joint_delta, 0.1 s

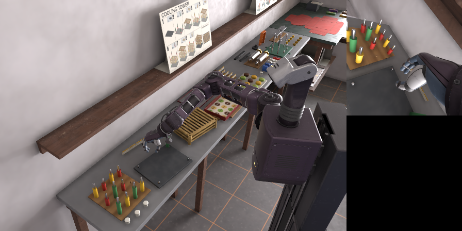R joints 78 53 -99 108 39 -60 76, 530 -187 135, 0 0 -100, 100 -5 0, 28, tips 13 19 104, 20 60 105, 5 60 106, -9 34 55, -18 34 50. Torso joints 746. Base. Camera 308 771 1090, 10 -78 -61, -99 -14 1

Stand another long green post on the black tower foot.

R519405496466514465527501t500500500i500500500m500500500r500499501l500499500 B500500500
